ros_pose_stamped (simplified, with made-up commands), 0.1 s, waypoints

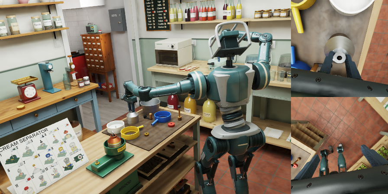R 476 -203 397, 0 0 -100, 0 -100 0, 110. L 406 613 112, 1 0 -100, 85 52 1, 31. Base. Camera -1378 735 870, 93 -13 -35, -17 -98 -10
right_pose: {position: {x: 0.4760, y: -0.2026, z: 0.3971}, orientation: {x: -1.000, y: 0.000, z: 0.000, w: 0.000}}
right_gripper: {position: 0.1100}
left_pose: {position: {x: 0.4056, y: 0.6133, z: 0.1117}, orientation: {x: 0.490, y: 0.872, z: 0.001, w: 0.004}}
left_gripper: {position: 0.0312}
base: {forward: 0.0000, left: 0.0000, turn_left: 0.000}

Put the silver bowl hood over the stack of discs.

right_pose: {position: {x: 0.4759, y: -0.2029, z: 0.3971}, orientation: {x: -1.000, y: 0.000, z: 0.000, w: 0.000}}
left_pose: {position: {x: 0.4016, y: 0.6128, z: 0.1592}, orientation: {x: 0.485, y: 0.874, z: 0.003, w: 0.002}}
left_gripper: {position: 0.0217}
base: {forward: 0.0003, left: -0.0001, turn_left: -0.001}
